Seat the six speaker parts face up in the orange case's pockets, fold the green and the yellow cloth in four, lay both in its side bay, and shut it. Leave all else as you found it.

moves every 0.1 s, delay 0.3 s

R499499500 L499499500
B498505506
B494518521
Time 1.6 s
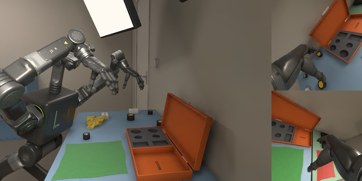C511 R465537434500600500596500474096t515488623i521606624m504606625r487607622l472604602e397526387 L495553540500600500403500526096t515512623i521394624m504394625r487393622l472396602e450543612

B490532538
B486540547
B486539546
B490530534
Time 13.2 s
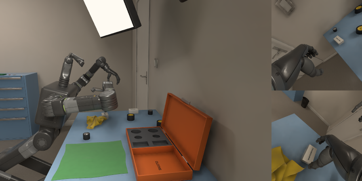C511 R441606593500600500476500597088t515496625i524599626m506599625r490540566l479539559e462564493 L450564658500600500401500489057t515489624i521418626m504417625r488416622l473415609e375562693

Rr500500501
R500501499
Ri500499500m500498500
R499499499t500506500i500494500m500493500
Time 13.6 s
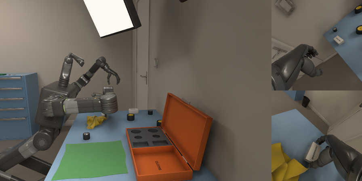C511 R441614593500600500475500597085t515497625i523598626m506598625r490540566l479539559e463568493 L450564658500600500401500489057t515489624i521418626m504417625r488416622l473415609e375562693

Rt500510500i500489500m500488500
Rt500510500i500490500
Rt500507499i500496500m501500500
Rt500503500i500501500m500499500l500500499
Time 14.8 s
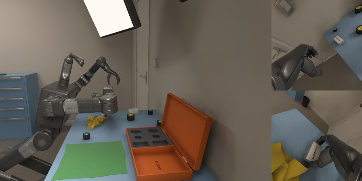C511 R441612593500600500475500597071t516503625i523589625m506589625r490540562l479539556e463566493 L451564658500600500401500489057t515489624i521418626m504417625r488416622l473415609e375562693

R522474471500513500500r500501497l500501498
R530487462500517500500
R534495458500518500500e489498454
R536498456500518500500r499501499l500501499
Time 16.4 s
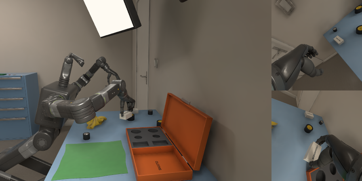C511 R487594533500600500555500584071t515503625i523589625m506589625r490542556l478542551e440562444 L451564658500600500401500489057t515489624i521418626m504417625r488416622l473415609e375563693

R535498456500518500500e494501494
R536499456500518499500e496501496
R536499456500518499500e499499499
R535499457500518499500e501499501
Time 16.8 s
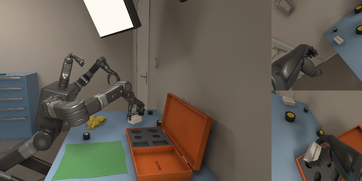C511 R503594511499600500577500564071t515503625i523589625m506589625r490542556l478542551e434563439 L450564658500600500401500489057t515489624i521418626m504417625r488416622l473415609e375563693

R535498456499518499500e503499503
R535498457499518500500e507498507
R536499457500518500500e509498509
R531505463500516499500
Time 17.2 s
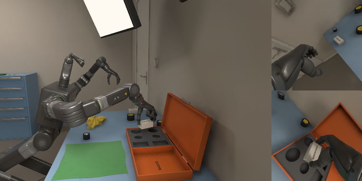C511 R517594495500600501590500544071t515503625i523589625m506589625r490542556l478542551e433563438 L451564658500600500401500489057t515489624i521418626m504417625r488416622l473415609e375563693

R523513471499512499500
R513519483499507499500
R505521494
R500515499
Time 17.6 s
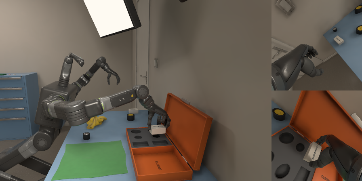C511 R532596475500600501598500518071t515503625i523589625m506589625r490542556l478542551e437564441 L451564658500600500401500489057t515489624i521418626m504417625r488416622l473415609e375562693

hold
hold
hold
hold
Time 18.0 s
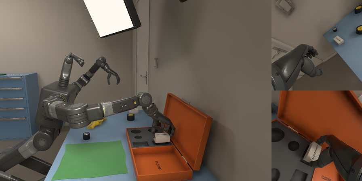C511 R534603471500600500599500514071t515503625i523589625m506589625r490542556l478542551e437566441 L451564658500600500401500489057t515489624i521418626m504417625r488416622l473415609e375563693

hold
hold
R499498501
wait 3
R498499500
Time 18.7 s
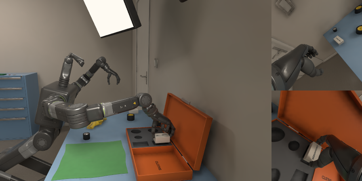C511 R534603472500600500599500514071t515503625i523589625m506589625r490542556l478542551e437566441 L451564658500600500401500489057t515489624i521418626m504417625r488416622l473415609e375562693

R497500500
R495502500
R495502500
R497503499
R498503500
R499504500
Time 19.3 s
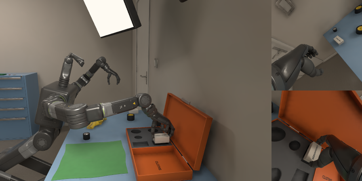C511 R533604472500600500599500514071t515503625i523589625m506589625r490542556l478542551e436567440 L451564658500600500401500489057t515489624i521418626m504417625r488416622l473415609e375562693

R499503500
R499504500
R499504500
R499504500
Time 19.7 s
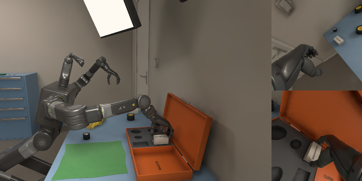C511 R533606472500600500599500514071t515503625i523589625m506589625r490542556l478542551e436568440 L451564658500600500401500489057t515489624i521418626m504417625r488416622l473415609e375562693

R499503500
R499503500
R499504500
R499503500
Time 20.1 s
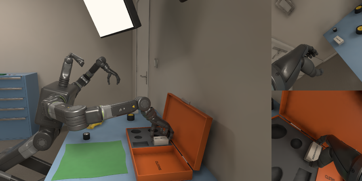C511 R533608472500600500599500514071t515503625i523589625m506589625r490542556l478542551e436568440 L451564658500600500401500489057t515489624i521418626m504417625r488416622l473415609e375562693

Rt502517500i501492500m499490499r500501500
hold
R499501499
hold
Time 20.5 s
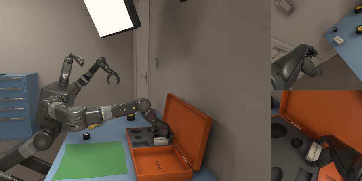C511 R533610472500600500599500514071t515503625i523589625m506589625r490542556l478542551e436569440 L450564658500600500401500489057t515489624i521418626m504417625r488416622l473415609e375562693

R499499500
hold
hold
R499499500
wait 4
Rt501514500i499493500m500492499
Rt500505500i500498500m500497500
Rt500499500i500501500m500501500
Rt500499500
Rt500499500i500502500m500502500
Rt500498500i500502500m500502500
Rt500497500i500504500m500504500
Ri500504500m500504500r500500501l500500501
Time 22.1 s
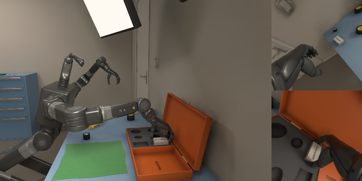C511 R533610472500600500599500514076t515500625i524591625m506591625r490543556l478542551e436569440 L451564658500600500401500489057t515489624i521418626m504417625r488416622l473415609e375562693

Ri500504500m500504500r500500503l501498503
Rr500499504l501497504
R499497500l501498505
R499487500i499502500
R499475502t500498500i499504500m500503500r500500502l500500503
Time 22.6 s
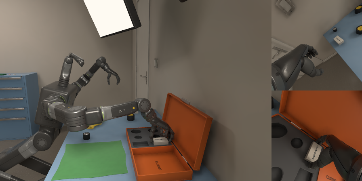C511 R533610472500600500599500514083t515497625i524595625m506595625r490543558l478541553e436569440 L451564658500600500401500489057t515489624i521418626m504417625r488416622l473415609e375562693

R496468515500503500500t500495500i500505500m500505500
R492470530500506500500i500504500m500505500r500500502l500500502
R489481541500508500500r500500502
R488492548500509500500e512489515
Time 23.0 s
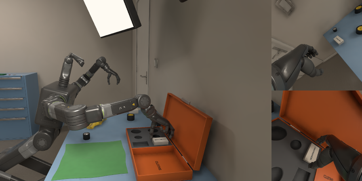C511 R532602474500600500599500512089t515495625i524599625m506599625r490542562l478539558e437566441 L451564658500600500401500489057t515489624i521418626m504417625r488416622l473415609e375562693

R488499551500510500500r500500502l501500501
R488499551500510500500
R487499551500509500500r500499501
R487500551500509500500r500499501e518492529
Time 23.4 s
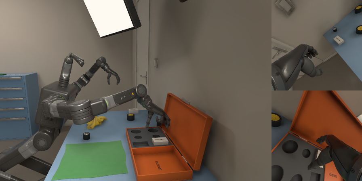C511 R529597491500600500600500501094t515492624i524601625m506601625r490542563l478539559e440563444 L451564658500600500401500489057t515489624i521418626m504417625r488416622l473415609e375563693

R487500551501510500500e519490534
R488500550501510500500r500499501e518491536
R488500550500510500500e518492541
R488500549500509501500
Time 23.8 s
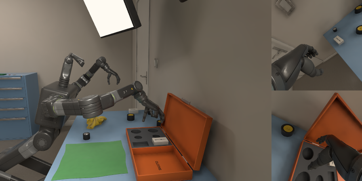C511 R524597516500600500599500485094t515492624i524601625m506601625r490541565l479539559e449558458 L451564658500600500401500489057t515489624i521418626m504417625r488416622l473415609e375562693

R489499542500507500500
R492500530500506500500
R495499516
R498499505
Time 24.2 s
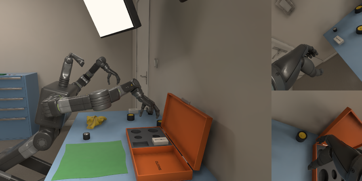C511 R521598537500600500596500473094t515492624i524601625m506601625r490540566l479539559e457556474 L451564659500600500401500489057t515489624i521418626m504417625r488416622l473415609e375562693

hold
hold
hold
hold
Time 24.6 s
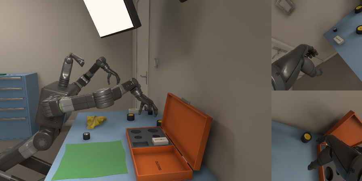C511 R520598541500600500595500470094t515492624i524601625m506601625r490540566l479539559e458556478 L451564658500600500401500489057t515489624i521418626m504417625r488416622l473415609e375562693

hold
R499499498
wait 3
B499500503
B496501513
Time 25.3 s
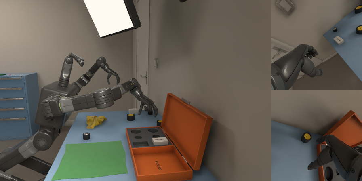C511 R520598541500600500595500470094t515492624i524601625m506601625r490540566l479539559e458556478 L451564658500600500401500489057t515489624i521418626m504417625r488416622l473415609e375562693

B492503528
B488504542
B485504554
B482505563
B480505569
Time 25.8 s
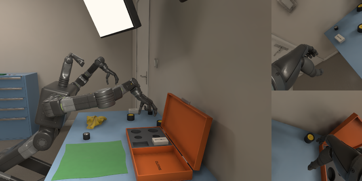C511 R518598551500600500597500476094t515492624i524601625m506601625r490540566l479539559e460556487 L442564664500600500401500484057t515489624i521417626m504417625r488416622l473415609e361563695

B480505570
B481505568
B482505563
B484505554
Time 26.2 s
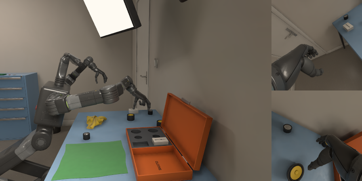C511 R507598584500600500600500495094t515492624i524601625m506601625r490540566l479539559e463556511 L410564681500600500406500465057t515489624i521417626m504417625r488416622l473415609e323563694

B488504542
B492502528
B496501513
hold
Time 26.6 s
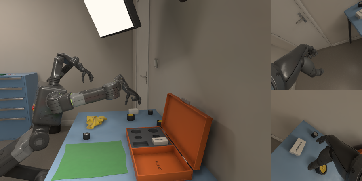C511 R493598610500600500599500512094t515492624i524601625m506601625r490540566l479539559e462556528 L381564689500600500414500450057t515489624i521417626m504417625r488416622l473415609e298562690

hold
hold
hold
hold
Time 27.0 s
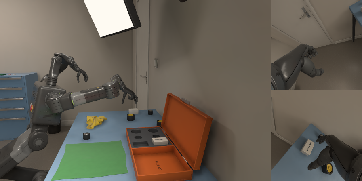C511 R488598618500600500599500517094t515492624i524601625m506601625r490540566l479539559e461556534 L372564691500600500416500445057t515489624i521417626m504417625r488416622l473415609e289562687

hold
hold
R510502506
R520507512
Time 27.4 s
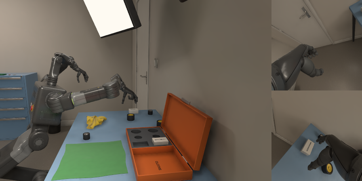C511 R487598618500600500599500517094t515492624i524601625m506601625r490540566l479539559e461556534 L372564691500600500416500445057t515489624i521417626m504417625r488416622l473415609e289562687

R522515513500499500500
R518522510
R510526506
R503527501
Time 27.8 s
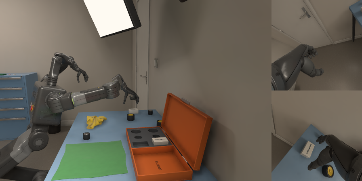C511 R492599620500600500599500517094t515492624i524601625m506601625r490540566l479539559e461557537 L372564691500600500416500445057t515489624i521417626m504417625r488416622l473415609e289562687

R499522499e501509500
R500516498
R500508499
hold
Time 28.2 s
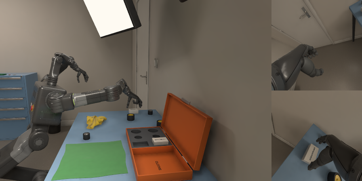C511 R497611623500600500598500518094t515492624i524601625m506601625r490540566l479539559e461564540 L372564691500600500416500445057t515489624i521417626m504417625r488416622l473415609e289562687

hold
Rt500502500i500497500m500497500
Rt500508500i500491500m500492500
Rt500511500i500488500m500488500
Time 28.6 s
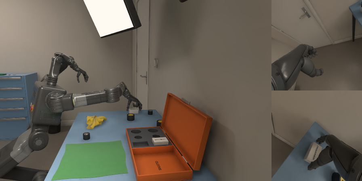C511 R497615624500600500598500518094t515492624i524601625m506601625r490540566l479539559e461565540 L372564691500600500416500445057t515489624i521417626m504417625r488416622l473415609e289562687

Rt500511500i500489500m500488500
Rt500508500i500496500m500495500
Rt500501500i500499500m501500500
Rt500507501i500497501m500497500r500500499l500500499
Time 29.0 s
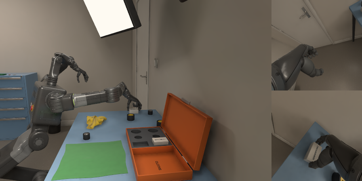C511 R497615624500600500598500517075t515501625i524591625m506592625r490540566l479539559e461565540 L372564691500600500416500445057t515489624i521417626m504417625r488416622l473415609e289562687

Rt500514500i500493500m500493499r500500497l500500497
R500497498t500519500i499491500m499491499
R500487498r500500497
R500474498i499491500m500491499r500500497l501501498
R500459495t501518499l501501498
R500452488r500500497l501501498e498477493
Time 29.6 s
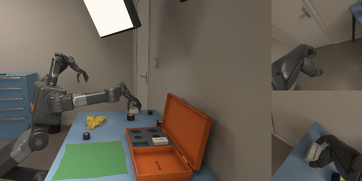C511 R497614623500600500598500517071t515503625i524589625m506590625r490540563l479539557e461565540 L372564691500600500416500445057t515489624i521417626m504417625r488416622l473415609e289562687

R502461471r500500497l500500498e503482476
R505477454e507491459
R507490444t501518500r500501498l500500498e507497447
R506495442500501500500
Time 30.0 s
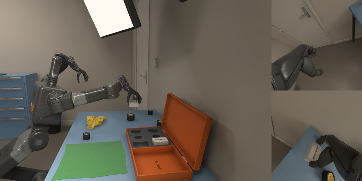C511 R497598620500600500598500518071t515503624i523589625m506590625r490540560l479540554e461558538 L372564691500600500416500445057t515489624i521417626m504417625r488416622l473415609e289562687

R505500441
R505499442r499501499l500501499
R506499442
R506498441e490506447
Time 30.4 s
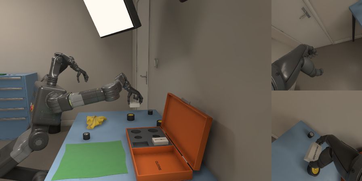C511 R498594597501600500599499517071t515503624i523589625m506589625r491541558l479540552e462556517 L372564691500600500416500445057t515489624i521417626m504417625r488416622l473415609e289562687

R505498442r500501499l500501499e487507450
R505499443500501501500e484510451
R506499442e481511453
R506498443e479511457
